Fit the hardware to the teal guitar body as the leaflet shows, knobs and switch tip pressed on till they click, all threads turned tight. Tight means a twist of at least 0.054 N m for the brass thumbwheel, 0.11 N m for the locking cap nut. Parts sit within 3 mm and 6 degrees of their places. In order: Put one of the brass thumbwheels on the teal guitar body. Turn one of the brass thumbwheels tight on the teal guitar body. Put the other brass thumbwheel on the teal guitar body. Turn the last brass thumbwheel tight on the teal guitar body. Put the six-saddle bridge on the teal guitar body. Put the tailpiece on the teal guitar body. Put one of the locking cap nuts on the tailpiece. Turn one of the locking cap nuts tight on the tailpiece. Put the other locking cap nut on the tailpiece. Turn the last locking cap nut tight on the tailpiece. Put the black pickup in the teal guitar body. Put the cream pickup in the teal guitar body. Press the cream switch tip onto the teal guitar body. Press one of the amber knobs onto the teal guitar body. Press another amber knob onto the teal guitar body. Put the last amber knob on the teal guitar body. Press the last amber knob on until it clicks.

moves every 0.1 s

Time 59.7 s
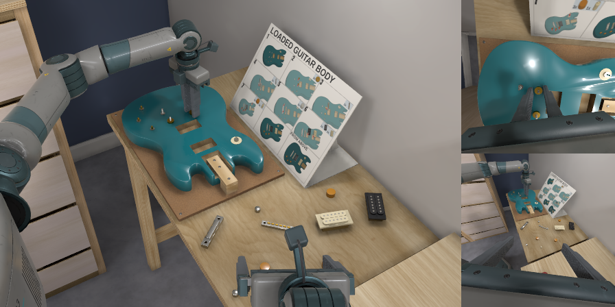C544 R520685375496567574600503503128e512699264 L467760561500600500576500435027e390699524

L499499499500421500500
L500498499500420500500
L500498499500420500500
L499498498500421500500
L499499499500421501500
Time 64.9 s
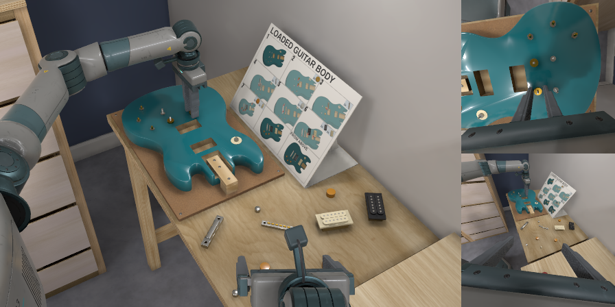C544 R520685375496567574600503503128e512699264 L467760561500600500448500585027e390697525

L499498499500467500500
L499498499500445500500
L499499499500431500500
L499499499500424500500
L500499498500422500500
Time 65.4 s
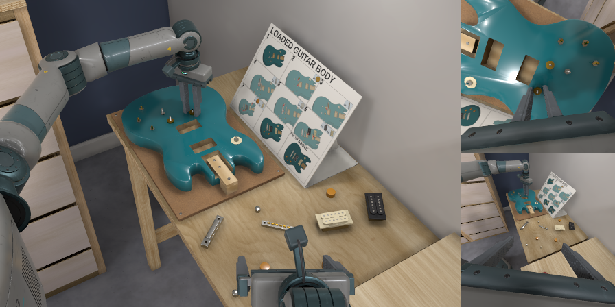C544 R520685375496567574600503503128e512699264 L467760561500600500407500536027e390697525

L500498498500421500500
L500498498500421500500
L499498499500421500500
L499498499500420500500
L499499499500420500500
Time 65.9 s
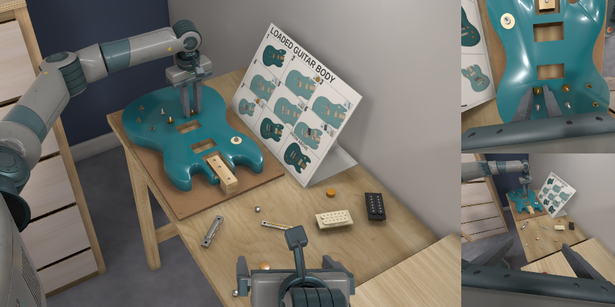C544 R520685375496567574600503503128e512699264 L467760561500600500423500436027e390698525

L499499499500420500500
L499499499500421500500
L499498499500421500500
L499498499500421500500
L499499498500421500500
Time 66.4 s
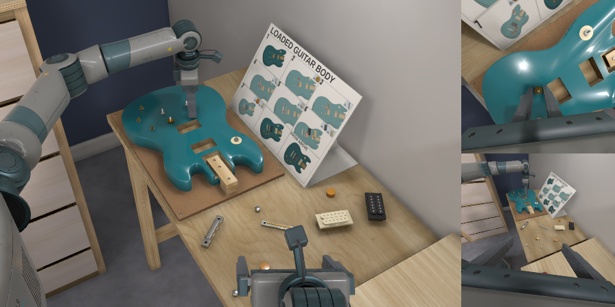C544 R520685375496567574600503503128e512699264 L467760561500600500520500402027e391699524

L499499498500421500500
L499499498500421500500
L499498499500420500500
L500498499500420500500
L500498499500420500500
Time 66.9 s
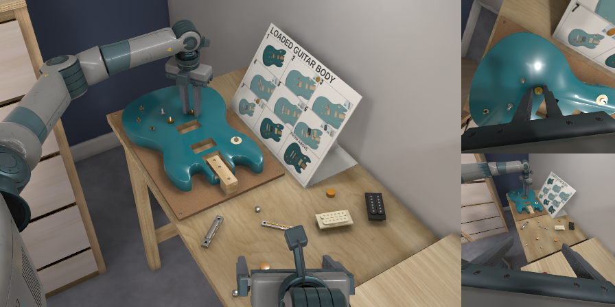C544 R520685375496567574600503503128e512699264 L467760561500600500595500470027e391700524

L499499499500421500500
L499499499500421500500
L499498499500421500500
L499498499500421500500
L499498498500428501489
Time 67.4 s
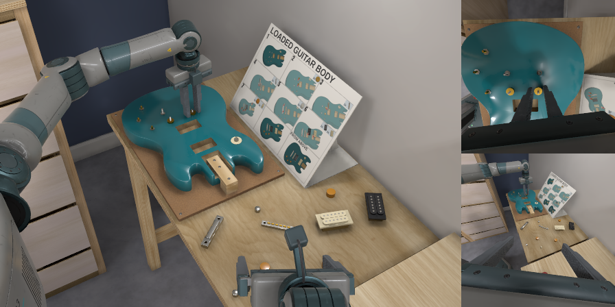C544 R520685375496567574600503503128e512699264 L467760561500600500573500569027e391702524

L499499498500449501500
L499499498500471500500
L499499499500488500500
L499499499500503500494
L499499499500527500500
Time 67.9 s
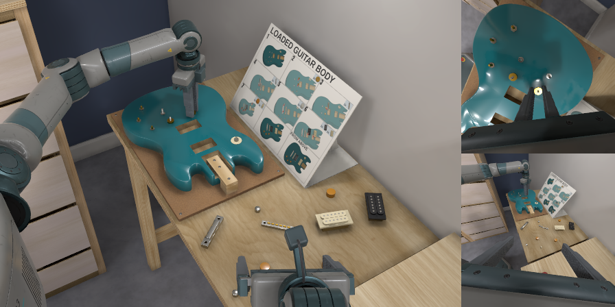C544 R520685375496567574600503503128e512699264 L467760561500600500537500593020e391702524

L499499499500551500500
L499499499500568500500
L499499498500575500500
L499499498500578500500
L499499498500579500500
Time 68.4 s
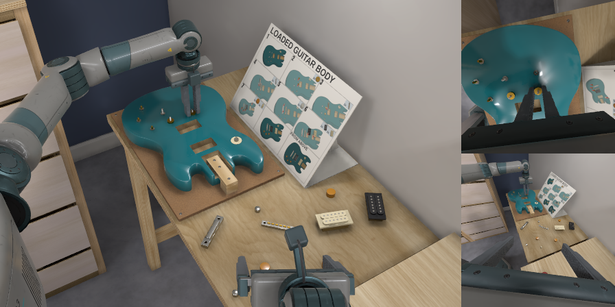C544 R520685375496567574600503503128e512699264 L467760561500600500593500537020e391701524

L499499498500579500500
L498499498500579500500
L498499498500579500500
L498499498500580500500
L498499498500580500500
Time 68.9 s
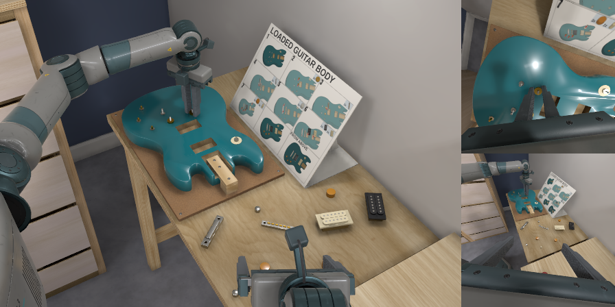C544 R520685375496567574600503503128e512699264 L468760561500600500577500437020e391700524

L498499498500580500500
L498499498500579500500
L498499498500579500500
L498499499500579501500
L498498499501579501500
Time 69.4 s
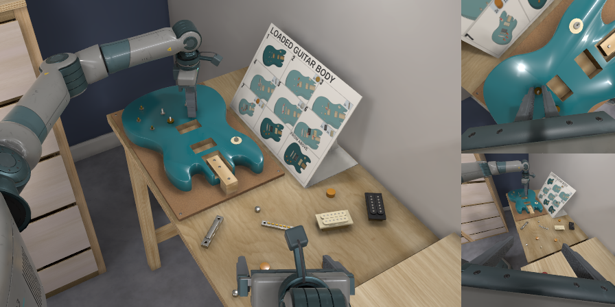C544 R520685375496567574600503503128e512699264 L468760561501600500482500402020e390699524

L498498499501579500500
L498498499501580500500
L498498499500580500500
L498498499501580500500
L498498499501579500500
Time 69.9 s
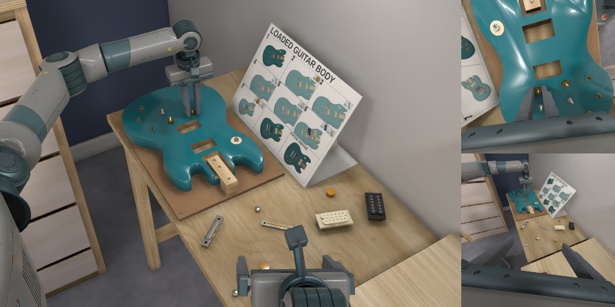C544 R520685375496567574600503503128e512698264 L468760561500600500405500469020e390698525

L498498500501579500500
L498498500500579500500
L498498500500579500500
L499498499501575500500
L499498499501556500500
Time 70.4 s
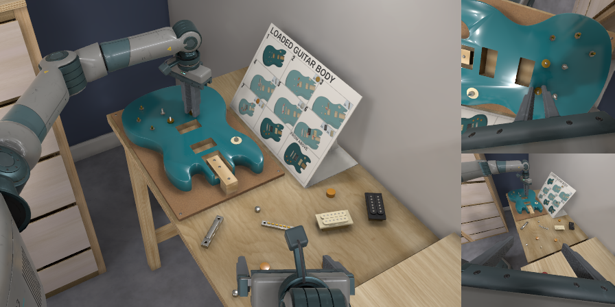C544 R520685375496567574600503503128e512698264 L467760561500600500426500567020e390697525

hold
hold
hold
hold
hold
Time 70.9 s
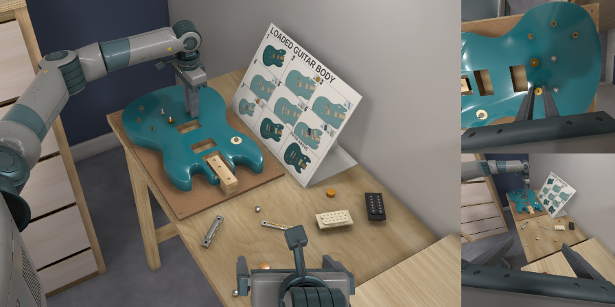C544 R520685375496567574600503503128e512699264 L467760561500600500448500585020e390697525

L499498499500501500510
L499498499500500500507
hold
hold
L499499499501497500500
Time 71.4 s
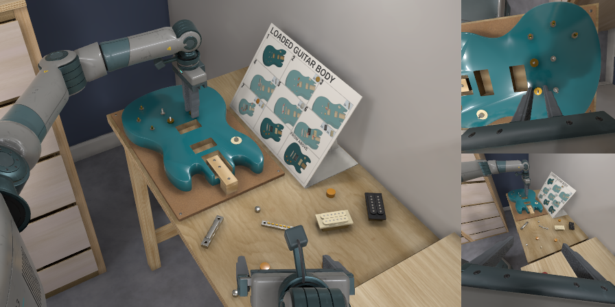C544 R520685375496567574600503503128e512699264 L467760561500600500448500585027e390697525

L499499499500478500500
L499499499500455500500
L499498499500437500500
L499498499500428500500
L499498499500425500500
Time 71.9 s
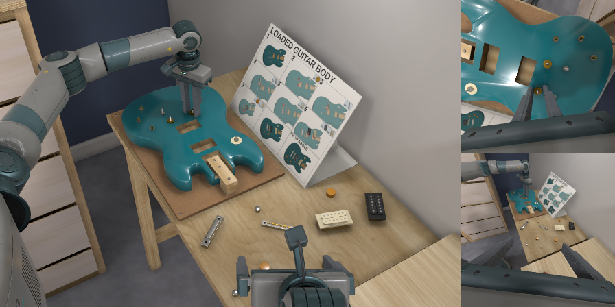C544 R520685375496567574600503503128e512699264 L467760561500600500411500545027e390697525

L499499498500424500500
L499499498500424500500
L500498499500423500500
L500498499500423500500
L499498499500423500500
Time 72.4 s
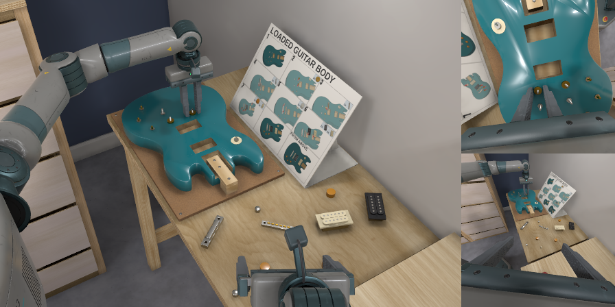C544 R520685375496567574600503503128e512699264 L467760561500600500415500447027e391698525

L499499499500424500500
L499499499500424500500
L499499499500424500500
L499498498500423500500
L499498498500423500500
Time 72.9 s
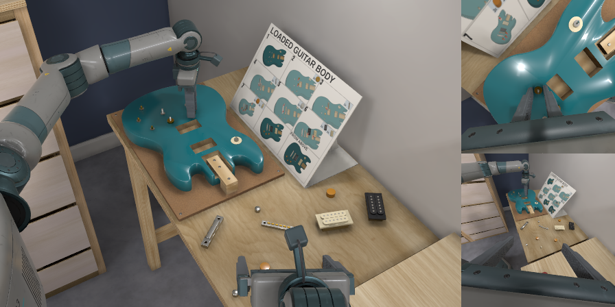C544 R520685375496567574600503503128e512699264 L467760561500600500502500400027e391699524

L500498498500423500500
L500499499500423500500
L499499499500424500500
L499499499501424500500e502500500
L499498499501424500500
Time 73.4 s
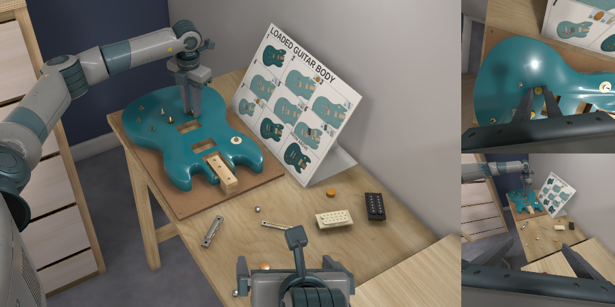C544 R520685375496567574600503503128e512699264 L467761561500600500587500450027e391700524

L499498499500423500500
L499498499500423500500
L499499499500423500500
L499499498500427500500
L499498498500446500500
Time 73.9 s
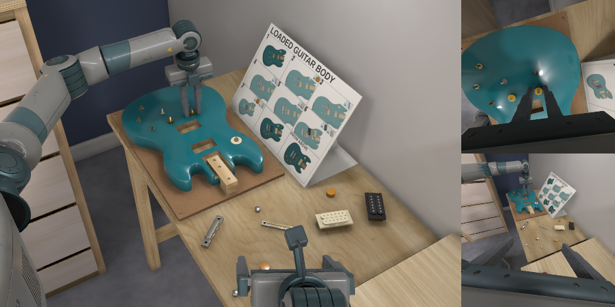C544 R520685375496567574600503503128e512699264 L467760561500600500588500548027e391700524

hold
L499499499
L499499499500496500489
hold
hold
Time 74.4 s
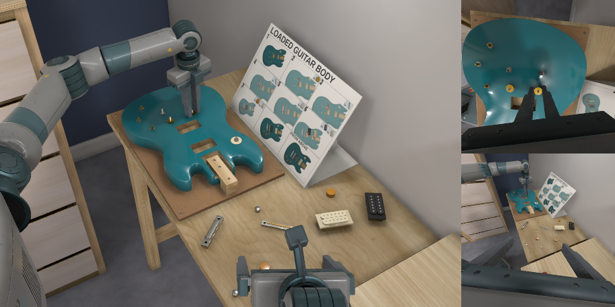C544 R520685375496567574600503503128e512699264 L467760561500600500572500570020e391701524

hold
L499499498500504500494
L499499498500523500500
L499498498500545500500
L499498498500563500500
L499498498500572500500
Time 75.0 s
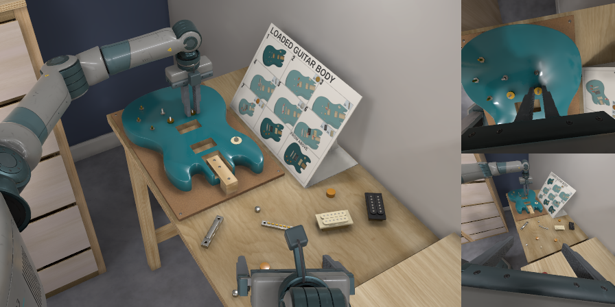C544 R520685375496567574600503503128e512699264 L467760561500600500591500541020e391700524

L499498498500575500500
L498498498500577500500
L498498498500577500500
L498498498500577500500
L498498498500577500500
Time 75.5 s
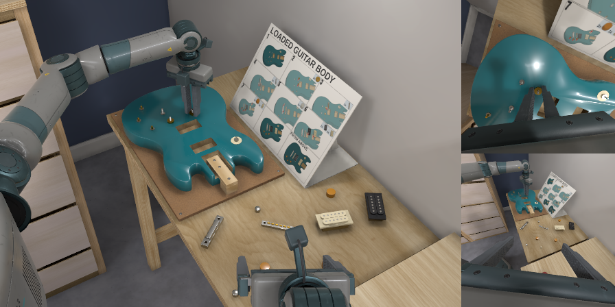C544 R520685375496567574600503503128e512699264 L468760561500600500583500444020e391699524

L498498498500578500500
L498498498500578500500
L498498499500578500500
L498498499500577500500
L498498499500577500500
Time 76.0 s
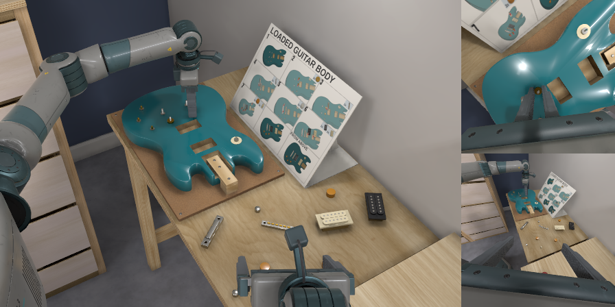C544 R520685375496567574600503503128e512699264 L468760561500600500494500400020e390698525

L498498499501577500500
L498498499501577500500
L498498499501577500500
L498498499500577500500
L498498499500578500500
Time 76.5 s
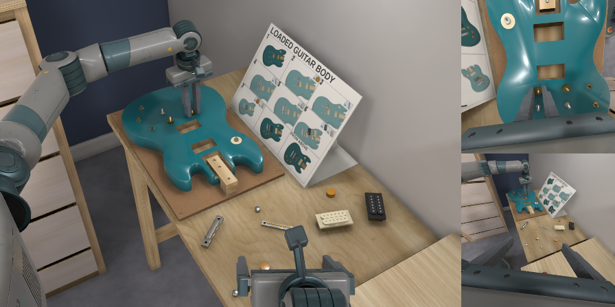C544 R520685375496567574600503503128e512699264 L468760561500600500412500453020e390698525

L498498499500578500500
L498498499501577500500
L498498499501577500500
L498498499501577500500
L498498499500573500500
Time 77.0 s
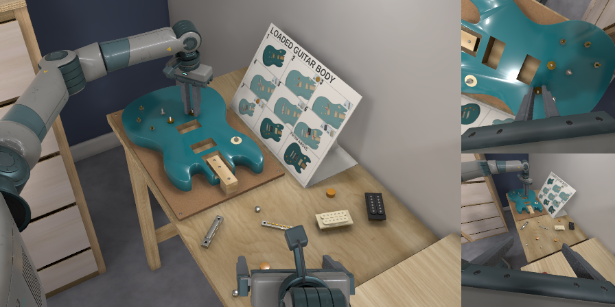C544 R520685375496567574600503503128e512699264 L468760561500600500415500552020e390697525

L498498499500554500500
hold
hold
hold
hold
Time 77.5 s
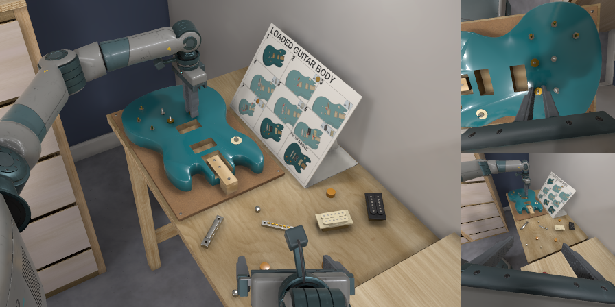C544 R520685375496567574600503503128e512699264 L467760561500600500447501585020e390697525

hold
L499498499501501500510
L499498499501501500508
hold
L500499499
